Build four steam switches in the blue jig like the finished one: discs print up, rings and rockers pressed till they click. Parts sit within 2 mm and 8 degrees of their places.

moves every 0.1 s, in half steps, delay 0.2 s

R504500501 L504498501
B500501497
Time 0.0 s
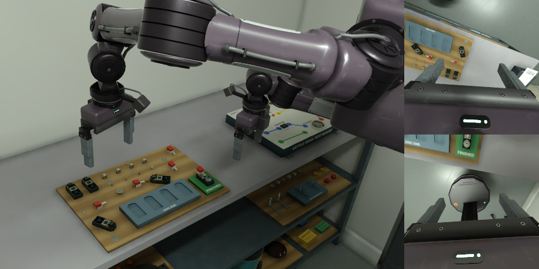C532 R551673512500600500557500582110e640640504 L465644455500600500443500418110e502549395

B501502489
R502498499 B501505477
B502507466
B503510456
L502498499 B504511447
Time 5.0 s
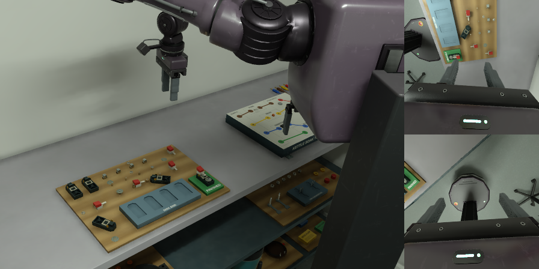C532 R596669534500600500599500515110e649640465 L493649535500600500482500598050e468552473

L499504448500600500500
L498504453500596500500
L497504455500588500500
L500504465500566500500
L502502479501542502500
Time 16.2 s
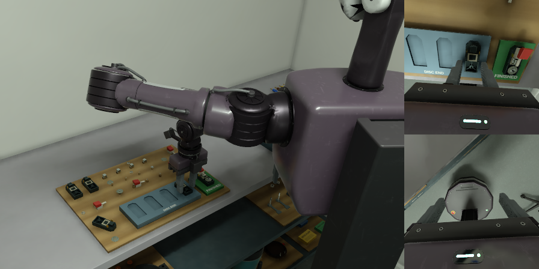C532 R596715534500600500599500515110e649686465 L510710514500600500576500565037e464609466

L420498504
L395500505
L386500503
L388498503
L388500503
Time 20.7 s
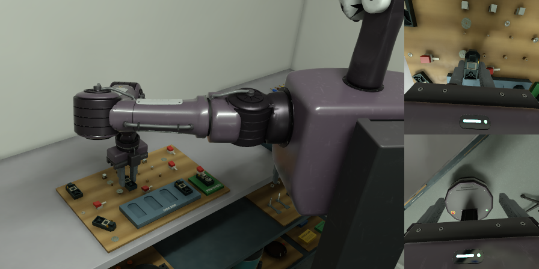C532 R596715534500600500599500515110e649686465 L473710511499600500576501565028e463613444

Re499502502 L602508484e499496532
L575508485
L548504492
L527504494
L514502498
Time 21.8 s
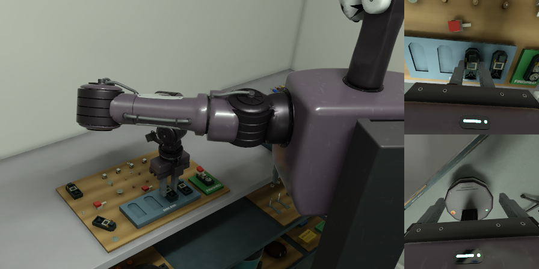C532 R596715534500600500599500515110e649686465 L497714507500600500576500565028e463612451

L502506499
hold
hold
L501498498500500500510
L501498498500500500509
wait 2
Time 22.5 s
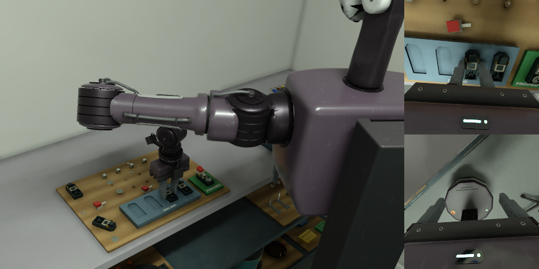C532 R596715534500600500599500515110e649686465 L497716507500600500576500565028e463613452

hold
hold
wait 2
L502472499
L498450499
L474462497
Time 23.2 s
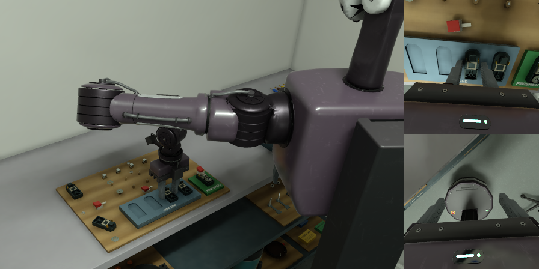C532 R596715534500600500599500515110e649686465 L497715507500600499576500565037e463612451

L443488499
L406498501
L379500501500502500500
L371500502
L368500500501502502500
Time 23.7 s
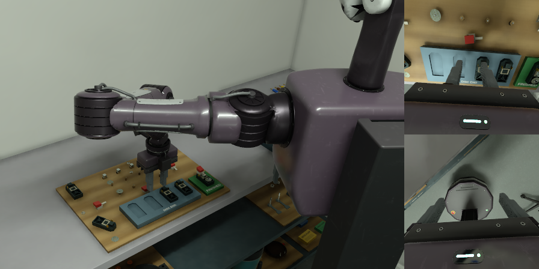C532 R596715534500600500599500515110e649686465 L481709508500600500576500565037e463613441

L368502500501502502500
L370504500
L375506502501502502500
L385510501501502502500
L415508501
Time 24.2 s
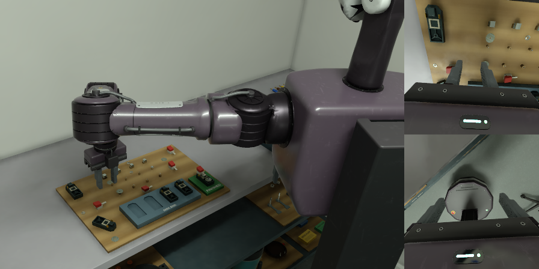C532 R596715534500600500599500515110e649686465 L445710508500600500577500564037e463613443

L446504500e500496534
L472502498e501496523
L489500499e498496515
L498498499
hold
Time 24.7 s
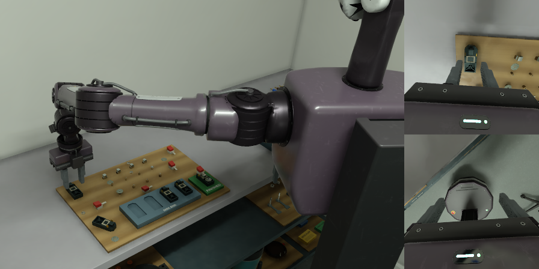C532 R596715534500600500599500515110e649686465 L427712508500600500578500563037e463612450

hold
L504510499500498500500
L505520496500494500500
L503524497
L504522499
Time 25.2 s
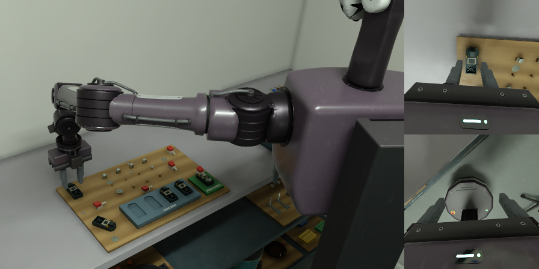C532 R596715534500600500599500515110e649686465 L427714508500600500577500564037e463612451

L502514499
L501504498
hold
L503498497500500500488
hold
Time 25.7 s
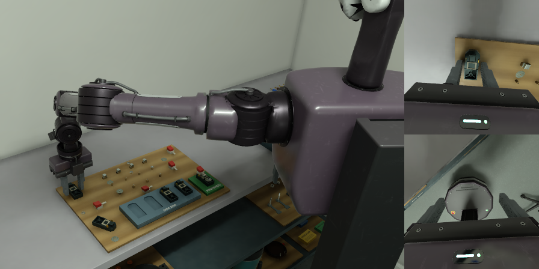C532 R596715534500600500599500515110e649686465 L427719508500600500576500565037e463613453

L502498499
hold
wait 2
L504492499500500500496
L508482498
L525468494
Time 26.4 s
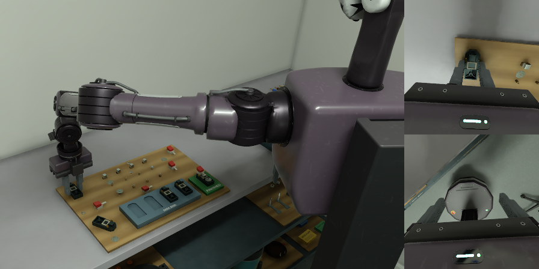C532 R596715534500600500599500515110e649686465 L427719508500600500576500565028e463613453

L551460489
L583472483
L605488481
L615496480
L615500480e506510465
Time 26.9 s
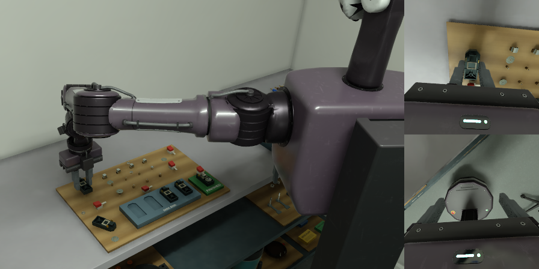C532 R596715534500600500599500515110e649686465 L440712506500600500576500565028e463613440

L615500480e506510473
L615500480e505506482
L611498481e501500496
L601500482e499500504
L577504485
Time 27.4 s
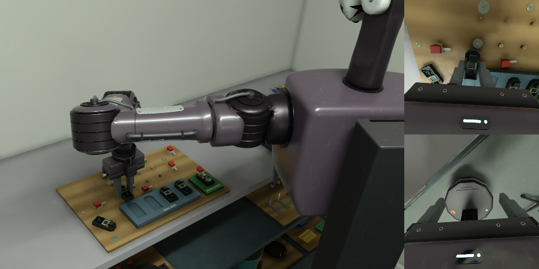C532 R596715534500600500599500515110e649686465 L471712501500600500576500565028e464614433

L550504491
L525504494
L513502496
hold
L504498499
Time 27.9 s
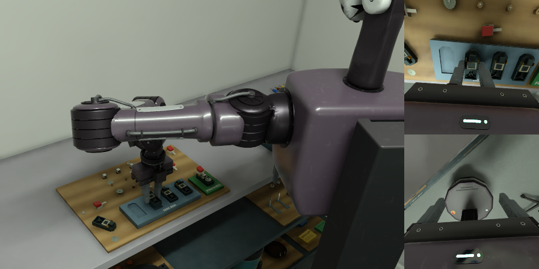C532 R596715534500600500599500515110e649686465 L486713498500600500576500565028e464614435

hold
hold
L502504499
L501512498
L499512498
hold
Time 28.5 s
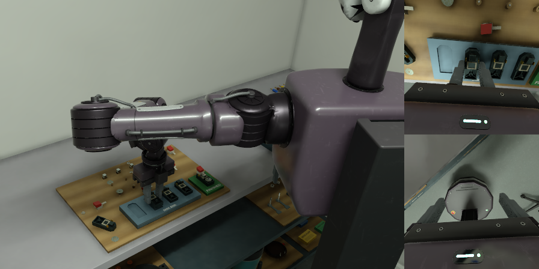C532 R596715534500600500599500515110e649686465 L487715498500600499576500565028e464614436

L501500498
hold
hold
L504500499500500500510
L504500499500500500509
hold
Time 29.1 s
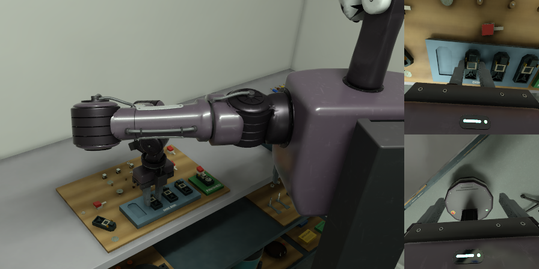C532 R596715534500600500599500515110e649686465 L487716498500600500576500565028e464614436

L502498499
hold
hold
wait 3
L501472498
L499450496501498502500
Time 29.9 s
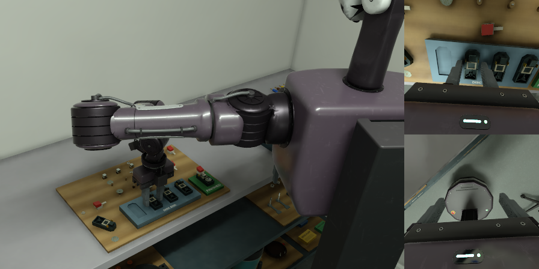C532 R596715534500600500599500515110e649686465 L487716498500600500576500565037e464614436

L482464482501490502500
L460490466500480500500
L432502448499466498500
L411504433500456500500
L405506429501456502500
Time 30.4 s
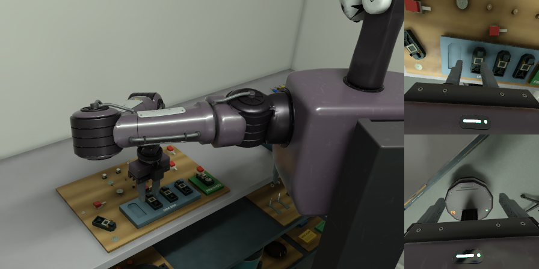C532 R596715534500600500599500515110e649686465 L480709493500600500568500573037e467615424

L413510434501460502500
L437510452500468500500
L461508468500480500500
L478504484501490502500
L491500490501496502500
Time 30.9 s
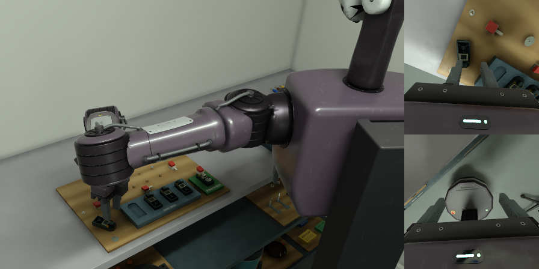C532 R596715534500600500599500515110e649686465 L458712477501600500538500593037e473615410

L498498494500498500500
L501498498
hold
hold
L504510499501502502500
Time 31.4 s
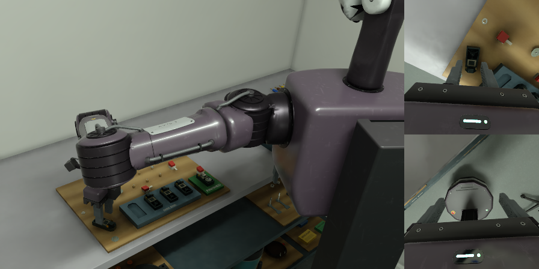C532 R596715534500600500599500515110e649686465 L456712476500600500535500594037e474615410

L504520499501504502500
L504524499500504500500
L502522499
L501516498
hold
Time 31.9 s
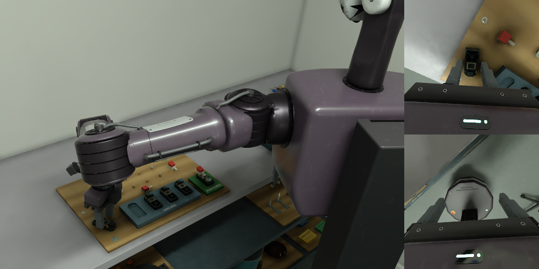C532 R596715534500600500599500515110e649686465 L456718476500600500537500593037e472614412

hold
L502498499500500500488
hold
hold
hold
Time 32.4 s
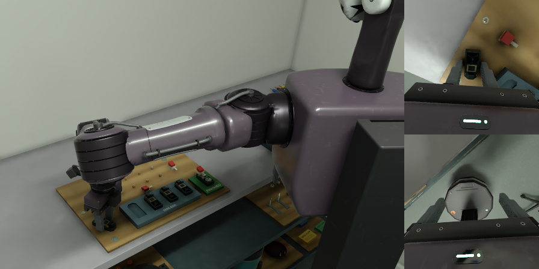C532 R596715534500600500599500515110e649686465 L456719476500600500537500593037e472614412

hold
hold
L504498499500500500496
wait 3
L501492498
L502486499501496502500e503508497
L507482502500478500500
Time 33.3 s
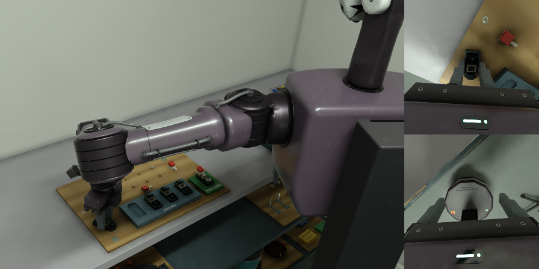C532 R596715534500600500599500515110e649686465 L456718476500600500537500593028e472614412

L514482506500456500500
L522478510500428500500
L526474517500408500500
L528482517500400500500
L528492517500398500500
